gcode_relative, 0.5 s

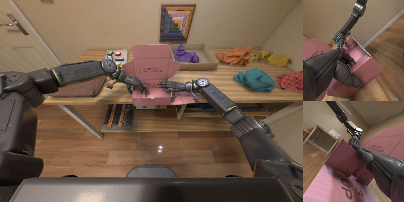R 552 -101 818, 1 64 -77, 14 76 63, 25, tips 47 87 63, 22 120 82, 3 129 86, -15 122 82, -32 102 73. L 532 84 854, 0 -16 -99, -1 99 -16, 47, tips 13 -7 105, 18 -66 105, 3 -68 106, -10 -67 103, -23 -66 92. Base. Head 0 52. Camera 126 0 1293, 62 0 -79, 0 -100 0

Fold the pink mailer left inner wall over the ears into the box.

T1 G91 G1 X-2.2 Y-0.2 Z2.0 A0.4 B2.6 C-0.2 S25.9
T1 M100 (thumb) -0.5 0.1 -1.0
T1 M100 (little) -0.1 0.9 -1.2
T2 G91 G1 X-3.0 Y5.6 Z-15.5 A3.5 B0.0 C0.0 S30.4
T2 M100 (thumb) 0.0 -12.4 -0.9
T2 M100 (index) -0.2 5.1 -1.0
T2 M100 (middle) 0.0 3.6 -1.2
T2 M100 (ring) 0.0 5.8 0.0
T2 M100 (little) 0.1 4.8 0.1
